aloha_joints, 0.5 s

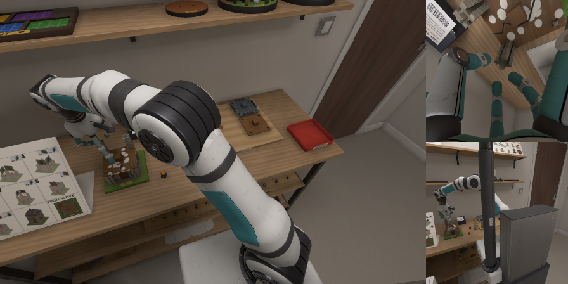R joints -42 32 76 -13 59 -45, 597 421 191, 31 1 -95, -4 100 0, 38, tips 0 -28 147, 113 -37 129, 16 22 146, -16 22 146, -112 -36 129. Torso joints 624. Base. Head -18 49. Camera 16 166 716, 62 -20 -76, -30 -95 0
[-0.736, 0.561, 1.323, -0.231, 1.024, -0.781, 0.24, 0.000, -0.028, 0.147, 0.113, -0.037, 0.129, 0.016, 0.022, 0.146, -0.016, 0.022, 0.146, -0.112, -0.036, 0.129, 0.624, 0.000, 0.000, 0.000, -0.309, 0.862]

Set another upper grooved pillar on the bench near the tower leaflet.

[-0.745, 0.601, 1.286, -0.233, 1.015, -0.770, 0.25, 0.000, -0.028, 0.147, 0.113, -0.037, 0.129, 0.016, 0.022, 0.146, -0.016, 0.022, 0.146, -0.112, -0.037, 0.130, 0.624, 0.000, 0.000, 0.000, -0.306, 0.861]
